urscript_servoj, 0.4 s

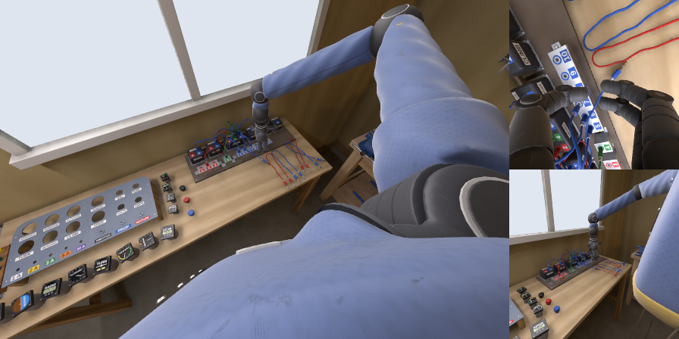R joints 94 46 -123 107 -63 -13 -11, 713 -337 107, 9 -10 -99, -93 34 -12, 16, tips 0 -20 159, 15 19 160, -15 19 160. Torso joints 913. Base. Head -24 57. Camera 122 -35 866, 50 -22 -84, -40 -92 0
servoj([1.6464, 0.7965, -2.1492, 1.8598, -1.0908, -0.2270, -0.1849])
rq_move(228)
set_thumb([0.000, -0.020, 0.159])
set_index([0.015, 0.019, 0.160])
set_middle([-0.015, 0.019, 0.160])
set_torso([0.913])
set_base([0.000, 0.000, 0.0000])
set_head([-0.4108, 0.9875])

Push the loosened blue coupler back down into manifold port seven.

servoj([1.6158, 0.7438, -2.1285, 1.7871, -0.9798, -0.2790, -0.3037])
set_thumb([0.000, -0.021, 0.159])
set_head([-0.4091, 0.9870])
